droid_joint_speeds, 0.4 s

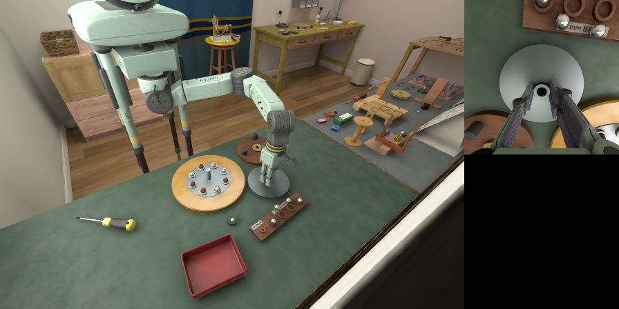R joints -68 99 87 92 81 93 -35, 733 202 34, 0 0 -100, 18 -98 0, 28. Torso joints 598. Base. Camera 1083 -218 619, -61 43 -67, 56 83 2

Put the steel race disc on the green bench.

[0.00, -0.04, 0.04, 0.01, 0.04, -0.04, 0.00, 1.00, 0.000, 0.000, 0.000, 0.000]
